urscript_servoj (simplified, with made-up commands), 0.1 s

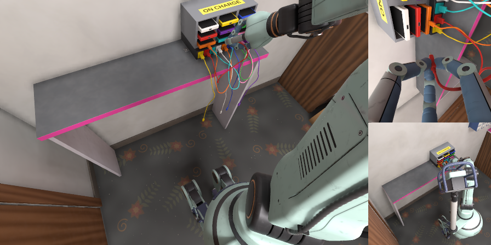R joints 42 -3 122 73 48 108, 437 -178 1027, 72 21 -66, -68 40 -62, 3, tips 0 -4 145, 8 11 147, -10 6 147. Torso joints 158. Base. Head -25 62. Camera 40 183 1389, 43 -20 -88, -42 -91 0
servoj([0.7413, -0.0515, 2.1239, 1.2786, 0.8450, 1.8864])
rq_move(249)
set_thumb([0.000, -0.004, 0.145])
set_index([0.008, 0.011, 0.147])
set_middle([-0.010, 0.006, 0.147])
set_torso([0.158])
set_base([0.000, 0.000, 0.0000])
set_head([-0.4360, 1.0809])

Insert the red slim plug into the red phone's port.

servoj([0.7577, 0.0124, 2.2511, 1.6449, 0.8883, 1.4590])
rq_move(254)
set_thumb([0.000, 0.011, 0.136])
set_index([-0.005, -0.005, 0.137])
set_middle([-0.004, 0.000, 0.144])
set_base([0.000, 0.000, 0.0003])
set_head([-0.4340, 1.0791])
